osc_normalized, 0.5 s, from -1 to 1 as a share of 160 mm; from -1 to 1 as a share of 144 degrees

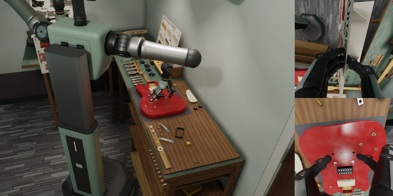R 305 -411 118, 0 2 -100, -57 82 1, 62, tips 0 -41 139, 23 98 133, 0 39 141, -23 102 129. L 430 410 404, 6 6 -100, 72 69 8, 0, tips 0 9 144, 23 -6 146, 0 -6 146, -23 -6 146. Base. Camera -1059 -747 1122, 77 26 -59, 33 -94 2

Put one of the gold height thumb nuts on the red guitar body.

[0.016, 0.014, 0.001, -0.001, 0.001, 0.000, 0.00, 0.000, 0.000, 0.000, 0.000, -0.006, 0.006, 0.000, 0.000, 0.000, 0.000, 0.000, 0.000, 0.021, 0.018, -0.013, 0.000, 0.001, 0.000, 1.00, 0.000, 0.000, 0.000, 0.000, 0.000, 0.000, 0.000, 0.000, 0.000, 0.000, 0.000, 0.000, 0.002, 0.003, 0.000]
